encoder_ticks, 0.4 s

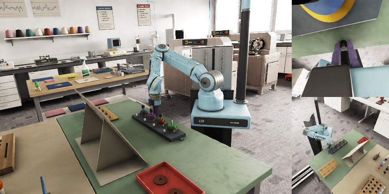R joints -59 -64 -104 137 -101 73 30, 195 -316 19, 0 0 -100, -64 -77 0, 16. Torso joints 525. Base. Camera 1317 25 481, -90 -32 -29, -31 95 -8
1372,1320,870,3611,898,2884,2395,16,525,0,0,2048

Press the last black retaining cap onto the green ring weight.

1373,1323,875,3611,904,2886,2392,0,525,0,0,2048
